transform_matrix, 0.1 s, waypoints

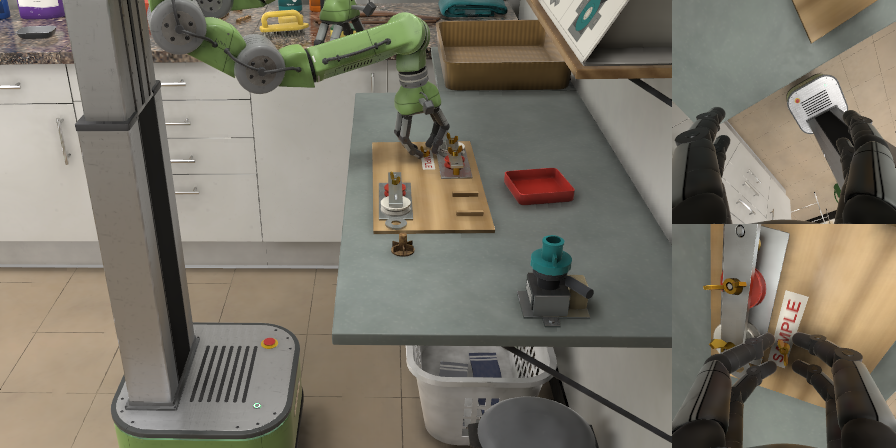R 545 -47 30, 16 5 -99, -94 -30 -16, 19, tips 19 -17 147, 18 17 146, -18 17 147, -18 -17 146. L 362 145 167, 0 -2 -100, -52 -85 2, 126, tips 18 74 147, 18 -74 147, -18 -74 147, -18 74 147. Base. Camera 458 -1664 726, -6 88 -48, 100 5 -3
right matrix: 0.300 -0.941 0.157 0.545 -0.954 -0.296 0.047 -0.047 0.002 -0.164 -0.987 0.030; gripper: 0.019; thumb: 0.019 -0.017 0.147; index: 0.018 0.017 0.146; middle: -0.018 0.017 0.147; ring: -0.018 -0.017 0.146
left matrix: 0.852 -0.523 0.004 0.362 -0.523 -0.852 -0.021 0.145 0.015 0.016 -1.000 0.167; gripper: 0.126; thumb: 0.018 0.074 0.147; index: 0.018 -0.074 0.147; middle: -0.018 -0.074 0.147; ring: -0.018 0.074 0.147
base: 0.000 0.000 0.000

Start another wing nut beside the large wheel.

right matrix: 0.293 -0.944 0.155 0.546 -0.956 -0.288 0.051 -0.047 -0.003 -0.163 -0.987 0.030; gripper: 0.008; thumb: 0.019 -0.012 0.147; index: 0.018 0.012 0.146; middle: -0.018 0.012 0.147; ring: -0.018 -0.013 0.146
left matrix: 0.852 -0.523 0.005 0.362 -0.523 -0.852 -0.021 0.145 0.015 0.015 -1.000 0.167
base: 0.001 0.000 0.001
